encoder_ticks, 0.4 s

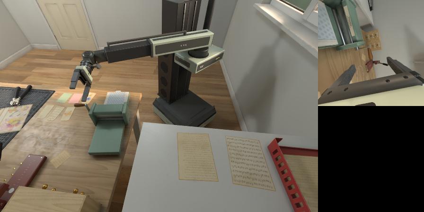R joints 108 258 75 -72 4, 2 -889 912, 77 -59 -25, 20 -14 97, 110. Torso joints 476. Camera 701 -901 1417, -54 42 -74, 62 79 -1
3281,258,2901,1234,2097,110,476

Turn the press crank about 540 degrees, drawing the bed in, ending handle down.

3251,256,2882,1265,2114,53,476
